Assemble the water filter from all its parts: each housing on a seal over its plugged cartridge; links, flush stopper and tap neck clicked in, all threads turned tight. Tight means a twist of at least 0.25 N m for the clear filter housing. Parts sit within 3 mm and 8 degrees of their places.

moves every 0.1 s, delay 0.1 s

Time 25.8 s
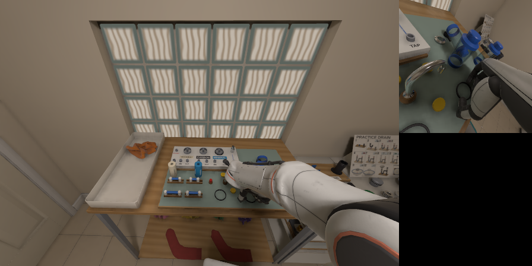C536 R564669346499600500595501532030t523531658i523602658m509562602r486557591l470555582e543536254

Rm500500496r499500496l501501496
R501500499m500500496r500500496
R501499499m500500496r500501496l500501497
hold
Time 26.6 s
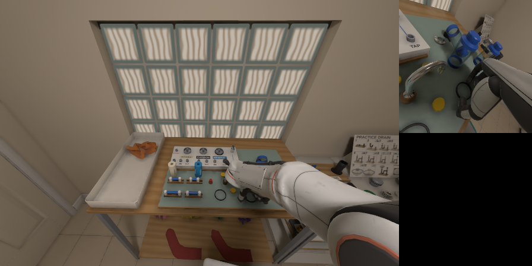C536 R564668346499600500595501532030t523532657i523602659m509563592r486559583l469558575e543536253

R501486500
R501471500
R500458500
R498450502
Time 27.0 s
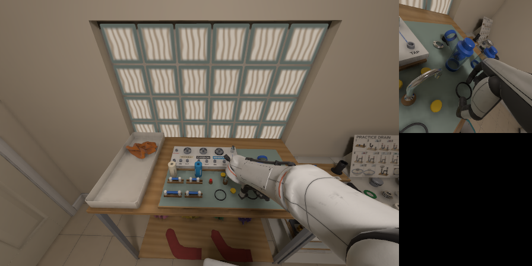C536 R564660346499600500595501532030t523532657i523602659m509563591r485559582l469558574e544536248

R491450509499498500500
R483457516499495500500
R474469523499490500500
R468479529500484501500
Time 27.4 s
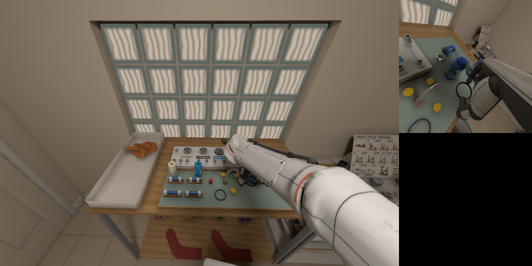C536 R559639351499600500593501537030t523532657i523602659m509563591r485559582l469558574e545537239

R463486533500482501500
R461488535500482501500
R459490536500483501500
R459492537501482501500
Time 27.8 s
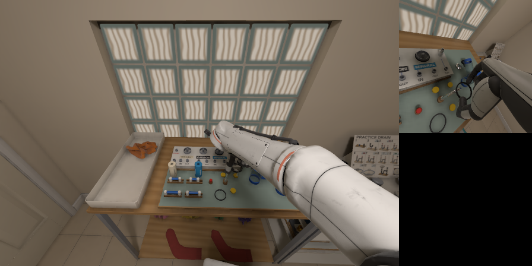C536 R543633365499600498580501559030t523532657i523602659m509563591r485559582l469558574e544536246

R459496537501482501500
R458499537501482501500
R458502537502482501500
R459505536502483502500
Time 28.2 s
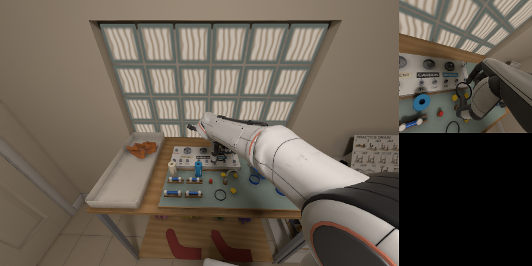C536 R524632381501600498562501579030t523532657i523602659m509563591r485559582l469558574e540537259

R459510536502483502500
R460514536501483502500
R461517535501483502500
R461519535502483502500
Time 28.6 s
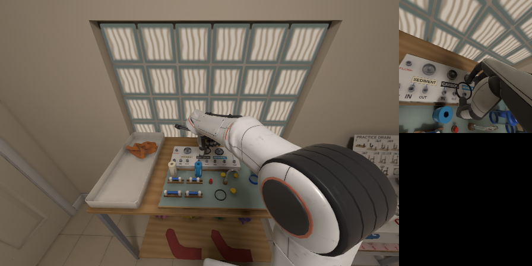C536 R507636397501600497540502592030t523532657i523602659m509563591r485559582l469558574e534540273

R461520533502484501500
R461520534502484501500
R463521533502484502500
R466520530502485502500
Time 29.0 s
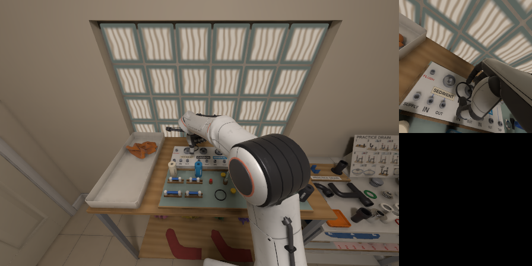C536 R489645412502600497516503599030t523532657i523602659m509563591r485559582l469558574e527547288

R476519521502490502500
R487517511502495502500
R496509503502498502500
hold
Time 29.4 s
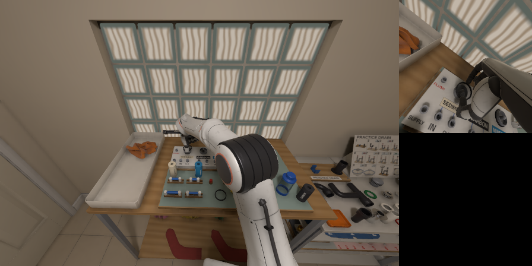C536 R480653420501600498503502600030t523532657i523602659m509563591r485559582l469558574e523555298

R501500499
hold
hold
hold
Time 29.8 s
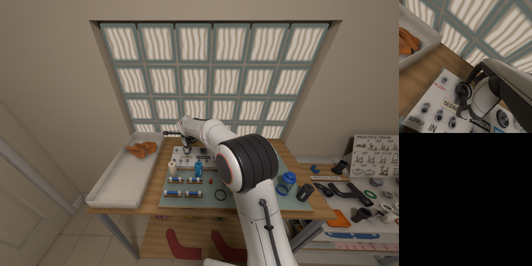C536 R480654420500600499503501600030t523532657i523602659m509563591r485559582l469558574e523555298

R501498498
hold
hold
hold
R501500499501500502500
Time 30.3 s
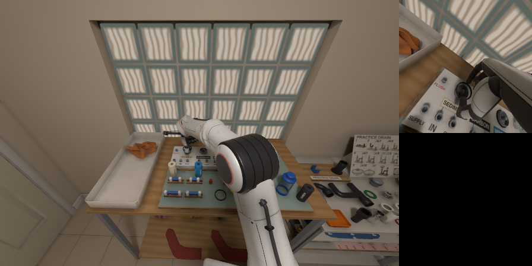C536 R480653420500600499503501600030t523532657i523602659m509563591r485559582l469558574e523555298

R502501498502500503500
R502502498502500504500
R501501498502500504500
R502503498501500503500
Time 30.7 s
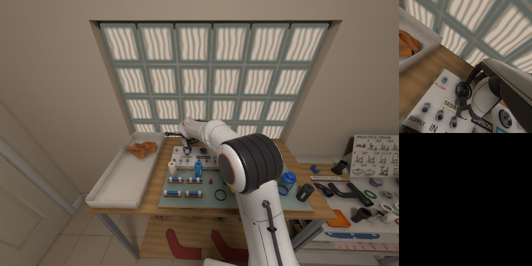C536 R480655420495600501502499600030t523532657i523602659m509563591r485559582l469558574e524554297

R502504498501500503500
R501508499
R501510499
R501512498
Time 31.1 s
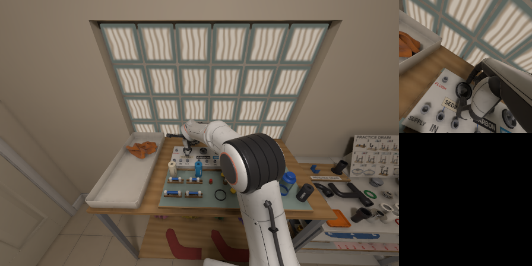C536 R480657420492600502502498600030t522531657i523602658m509563591r485559582l469558574e525553297

R501513498
R500513498
R500513498
R501512498
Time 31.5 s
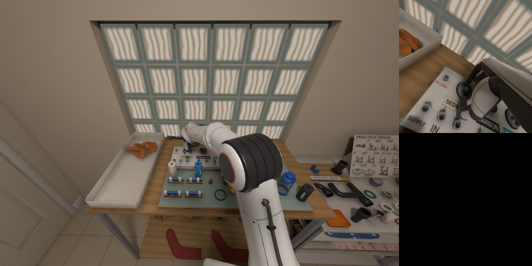C536 R480660421492600503502497600031t522531656i523602657m509563591r485559582l469558574e524554298

hold
R501509497
hold
R501508498t500503501r500501499
